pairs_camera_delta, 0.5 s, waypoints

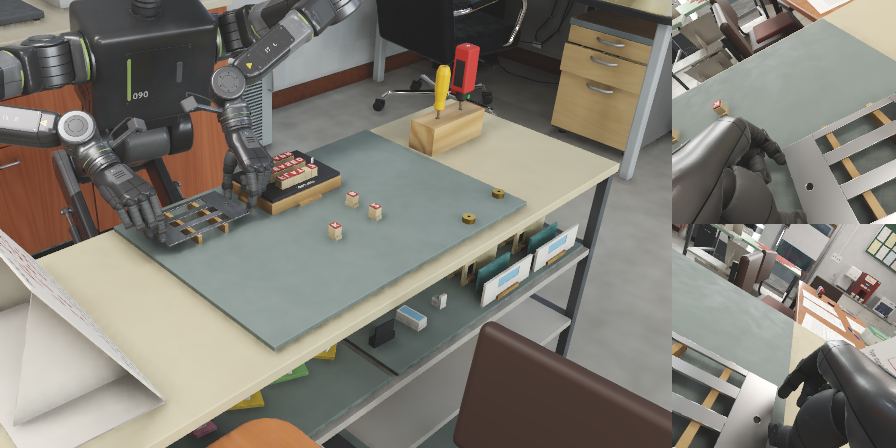R -322 16 1387, 30 88 37, 64 10 -76, 13, tips 12 27 124, 15 67 126, 6 43 74, -10 40 66, -22 39 60. L -190 -45 1511, -21 91 36, -71 -40 59, 32, tips 13 -14 125, 15 -79 125, 6 -44 74, -10 -40 66, -21 -40 59. Base. Camera 793, 4 -85 -52

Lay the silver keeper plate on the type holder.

R: position x=+4 y=-34 z=-18 grip=-1 thumb thumb_x=+7 thumb_y=+0 thumb_z=+0 index index_x=+0 index_y=+0 index_z=-1 middle middle_x=+1 middle_y=+0 middle_z=-1 ring ring_x=+0 ring_y=+0 ring_z=+0 little little_x=+0 little_y=+0 little_z=+0 | L: position x=+2 y=-34 z=-19 rotation rx=-0.1 ry=+0.0 rz=+0.1 grip=-1 thumb thumb_x=+3 thumb_y=+1 thumb_z=+0 index index_x=+0 index_y=+0 index_z=+0 middle middle_x=+0 middle_y=+0 middle_z=+0 little little_x=-1 little_y=+0 little_z=+0 | base forward=+0 left=+0 turn_left=+0.0
